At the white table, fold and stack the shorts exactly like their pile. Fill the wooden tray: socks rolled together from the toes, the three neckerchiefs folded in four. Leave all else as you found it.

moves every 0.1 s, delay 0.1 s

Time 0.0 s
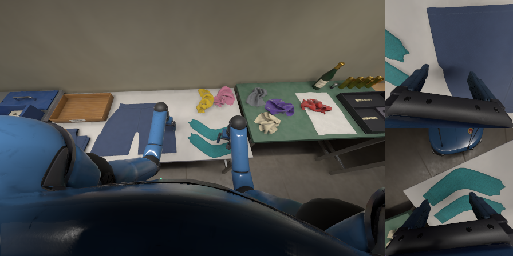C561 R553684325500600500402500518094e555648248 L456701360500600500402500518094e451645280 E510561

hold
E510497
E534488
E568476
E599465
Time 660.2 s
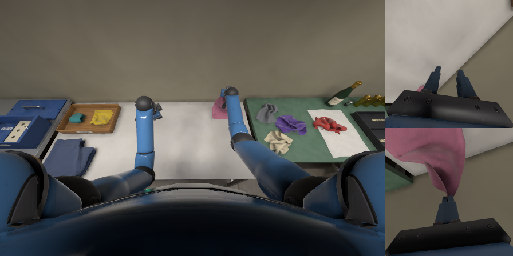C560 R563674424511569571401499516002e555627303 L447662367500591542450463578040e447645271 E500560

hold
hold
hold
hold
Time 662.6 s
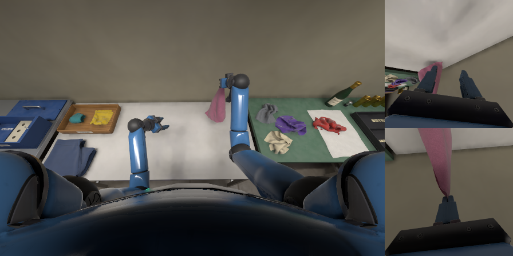C560 R545632406487564576402500482002e554635292 L457675358543572555439479576055e445649249 E500560

R486489486500493500500 L505508494502501494500
R484488486500493500500 L505507494502501494503
R482488485500494501500 L506507494502500493500
R481489484500494500500 L506508494502500493500
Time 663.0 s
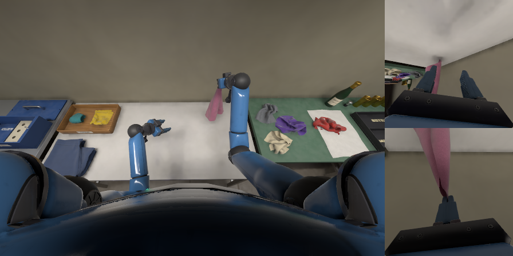C560 R538627399479564574404500473002e553636291 L460678355550565556437483576058e446650245 E500560

R480489483501493500500 L506507494503501493500
R480489482501493500500 L506507494502501493503
R480490482500494501500 L506507495502500493500
R479490482500494501500 L505507495503500493500
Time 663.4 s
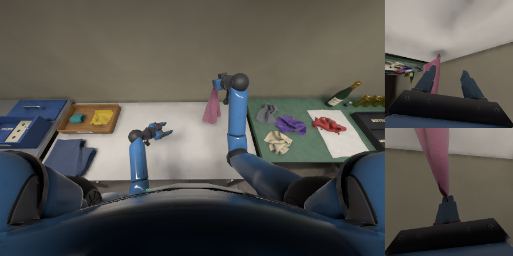C560 R530623392472563572407500464002e551637289 L462681353557558558436487576061e447650241 E500560

R479490483500494500500 L505507494502501493500
R479491483500493500500 L505506494502501493503
R480492484500493500500 L505506495502501493500
R481492484500494500500 L505506495502501494500
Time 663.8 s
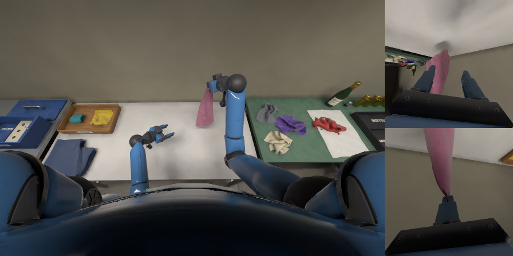C560 R521619384465563569411500455002e549638287 L464684351564549559436491576064e448649239 E500560

R482493485500494500500 L505506496502500494500
R483494486500493501500 L505506496503500493503
R485494487501493501500 L504505496503501493500
R487495489501494500500 L504505496502501493500
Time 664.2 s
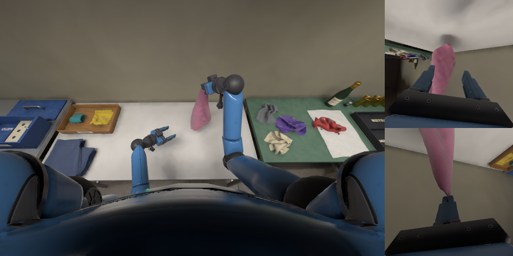C560 R513616378458562566415500447002e547638286 L466687349569540560436494577067e448649238 E500560

R489496491500494500500 L504504496502500493500
R491496492500493500500 L503504496502500493503
R494497495500493500500 L503504497502501493500
R496498497500494501500 L503503498502501494500
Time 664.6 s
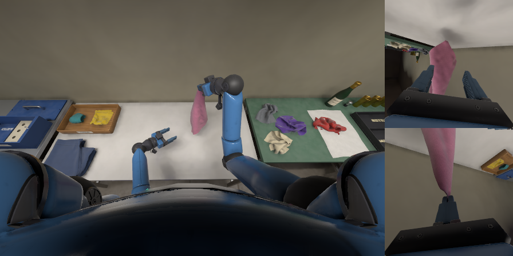C560 R509614375452562562421500439002e547638287 L468689348573531561436499577070e448649238 E500560

hold
R500500499500499500500 L500500499501500499500
L500500499
hold
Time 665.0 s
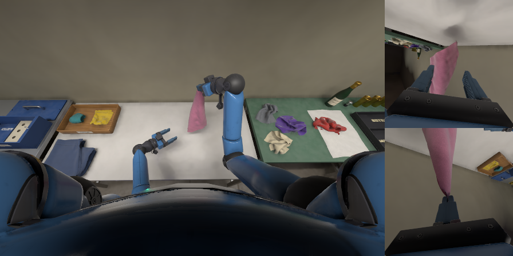C560 R509614374450562561423500436002e547638287 L468689347574527561436500577070e448649238 E500560

hold
hold
hold
hold
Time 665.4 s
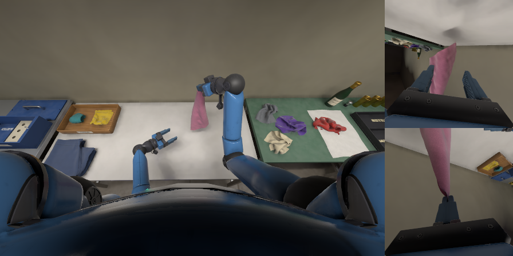C560 R509614374450562561423500437002e547638287 L468690347574527561436500577070e448649238 E500560

hold
hold
hold
hold
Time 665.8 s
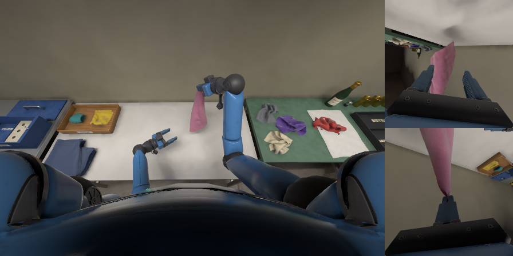C560 R509614374450562561423500437002e547638287 L468690347574527561436500577070e448649238 E500560

hold
hold
hold
hold
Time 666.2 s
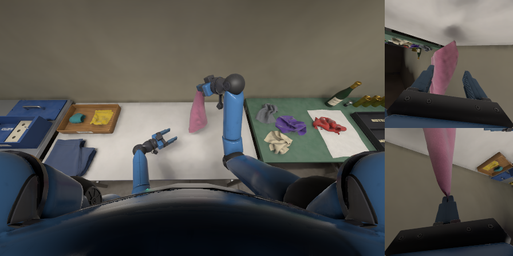C560 R509614374450562561423500437002e547638287 L468690347574527561436500577070e448649238 E500560

hold
hold
hold
hold
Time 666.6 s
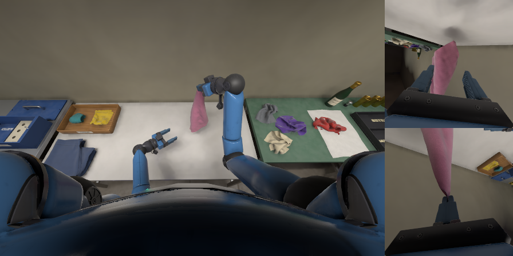C560 R509614374450562561423500437002e547638287 L468690347574527561436500577070e448649238 E500560

hold
hold
hold
hold
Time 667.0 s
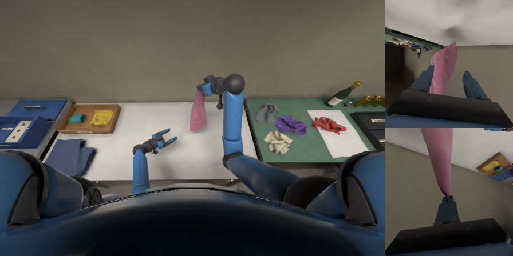C560 R509614374450562561423500437002e547638287 L468690347574527561436500577070e448649238 E500560

hold
hold
hold
hold
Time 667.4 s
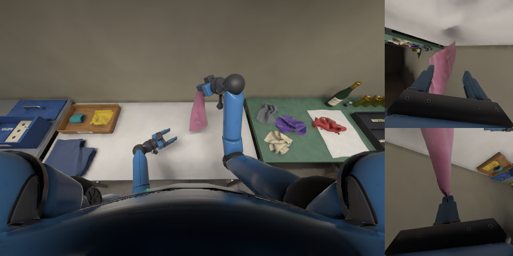C560 R509614374450562561423500437002e547638287 L468690347574527561436500577070e448649238 E500560

hold
hold
hold
hold
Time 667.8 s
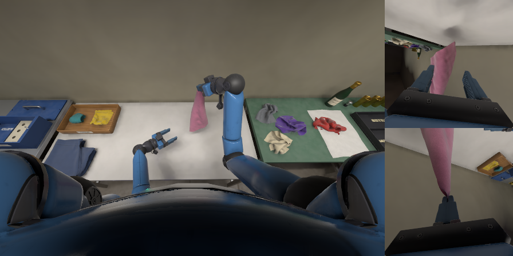C560 R509614374450562561423500437002e547638287 L468690347574527561436500577070e448649238 E500560

hold
hold
hold
hold
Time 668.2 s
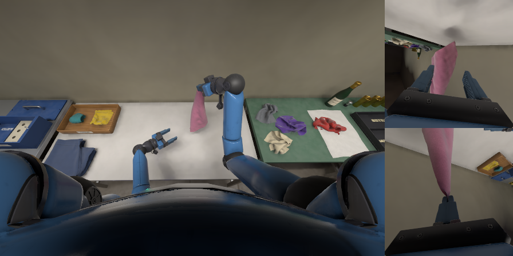C560 R509614374450562561423500437002e547638287 L468690347574527561436500577070e448649238 E500560

hold
hold
R501500501501504500500
R502500501501508500500
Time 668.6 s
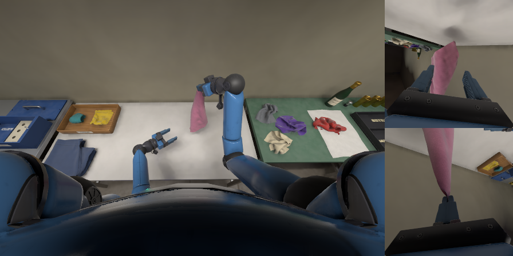C560 R509614374451561562421500438002e547638286 L468690347574527561436500577070e448649238 E500560

R503500500501510500500
R503499501501511500500
R503499501500511500500
R504500501500510500500
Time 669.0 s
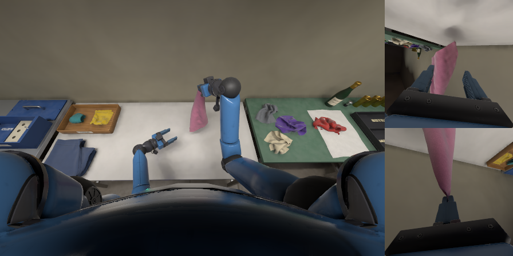C560 R510614375462561569412500452002e545639284 L468690347574527561436500577070e448649239 E500560

R504500501501510499500
R504500501501511499500
R504500502500511500500
R504500502500510500500
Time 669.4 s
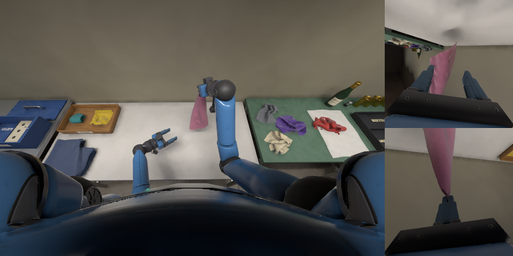C560 R512615376474561575406501466002e542640282 L468690347574527561436500577070e448649238 E500560

R505500502501510500500
R505500501501511500500
R505500501500511500500 L501499500499499501500
R505500502500510500500 L502499500498498501500
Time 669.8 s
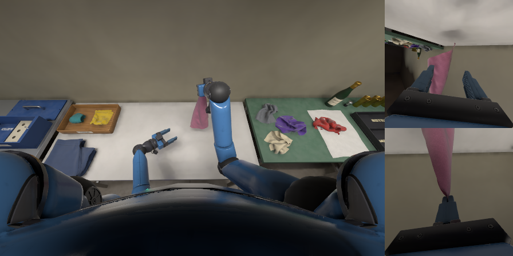C560 R514615376484560578402501480002e541640281 L468690347574528561436500577070e448649238 E500560

R506500502501510500500 L504500500498498501500
R506499502501511500500 L505500500498497502500
R505500502500511500500 L507499500498497502500
R505500502500510499500 L508499500498498502500
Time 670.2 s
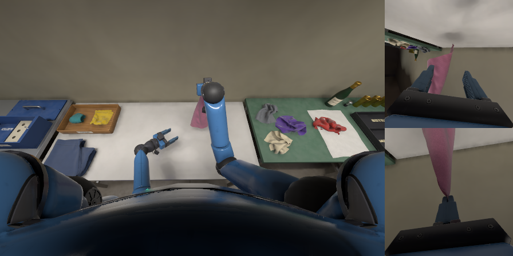C560 R516615377498560580400501497002e538639282 L471689347570532563433501574070e449649235 E500560

R506500502501510499500 L510500500498498502500
R506500502501511500500 L511500501498498502500
R506500502500511500500 L512500501498498501500
R506500502500510500500 L513499501498497501500
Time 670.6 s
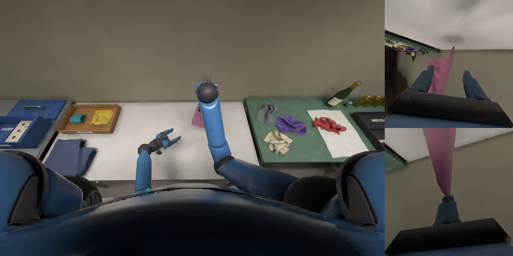C560 R519615378512559580401502513002e536638282 L476689348568536564431501572070e448649233 E500560

R506500502501510500500 L514500500499497502500
R506500501501511500500 L514500500499498502500
R505500501500511500500 L515499500498498502500
R505500502500510500500 L516499501498498501500
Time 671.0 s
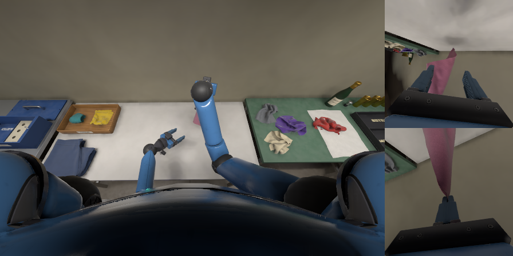C560 R522615379524559577404502529002e533637284 L482689348564539566428501569070e447649231 E500560

R506500502501510500500 L516500501498498501500
R506500502501510500500 L516500501498498502500
R506500502500510500500 L516499500498497502500
R505500502500511500500 L516499500498497502500
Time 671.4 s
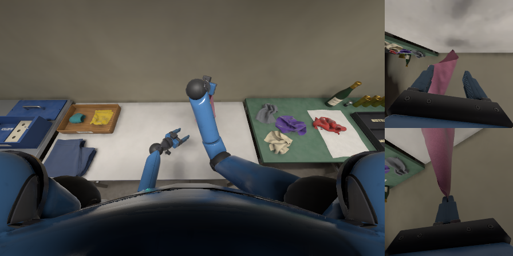C560 R524615380536558573410501543002e531635286 L489689348560543567425501566070e445649231 E500560

R505499502501511499500 L516500500498498502500
R505500501500510499500 L516500501499498501500
R505500502500510500500 L515499501499498501500
R505500502501510500500 L515499501498498502500
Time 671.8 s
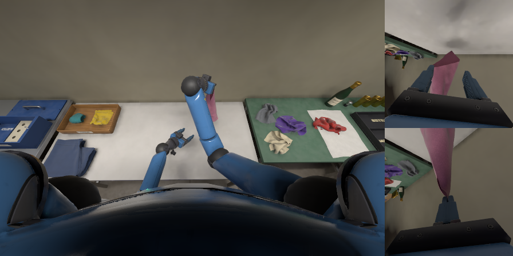C560 R526615381547557567418501557002e529633289 L496689349557546568423501564070e444649232 E500560

R505500501501510500500 L514500501497498502500
R505500501500511500500 L513500500498498502500
R504500502500511500500 L512500500498498502500
R504500502501510500500 L512500500498497501500
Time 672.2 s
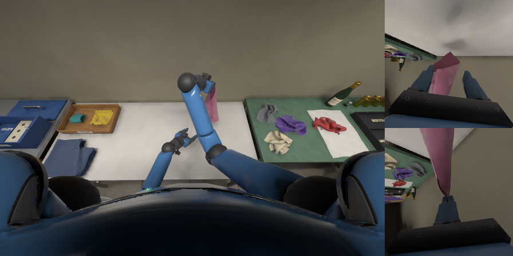C560 R528616382558557559428501569002e526630292 L502690349553550568421501561070e443649234 E500560

R504500501501510500500 L510500500498497501500
R504499501500510500500 L509500500498498502500
R503499501500510500500 L508499501498498502500
R503500501500511500500 L506500500498498502500
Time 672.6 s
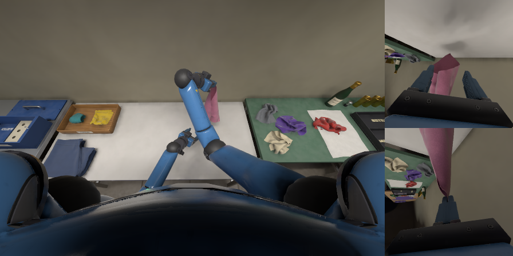C560 R530616383566556550439501580002e524626296 L506690349549553569418500558070e444649237 E500560

R503500501501511500500 L504500500498498502500
R503500500501509500500 L502499500498498501500
R502500500500505500500 L501499500499498501500
R501499500500502500500
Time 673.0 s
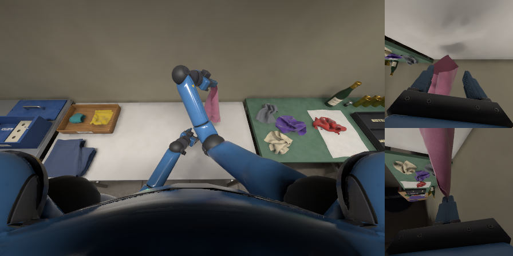C560 R531616383572556541450500587002e523623299 L507690349546556569417500555070e444649238 E500560

R500499499
hold
hold
hold
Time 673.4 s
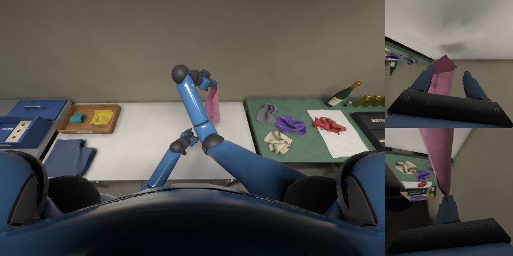C560 R531616383572556541451500587002e523623299 L507689349545556569416500555070e444649238 E500560

hold
hold
hold
hold
